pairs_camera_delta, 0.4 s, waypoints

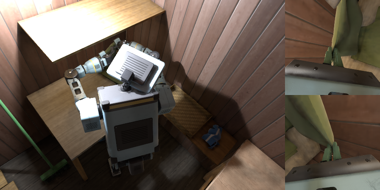R -253 -474 1809, -48 -31 82, -41 -75 -52, 6. L -358 -336 1700, -46 -31 83, 41 75 51, 7. Base. Camera 1446, 11 -57 -81

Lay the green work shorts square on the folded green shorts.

R: position x=+104 y=+116 z=+36 rotation rx=-1.9 ry=+2.2 rz=-1.8 grip=-1 | L: position x=+104 y=+117 z=+35 rotation rx=-2.2 ry=+2.1 rz=-1.8 grip=-2 | base forward=+0 left=+0 turn_left=+0.0
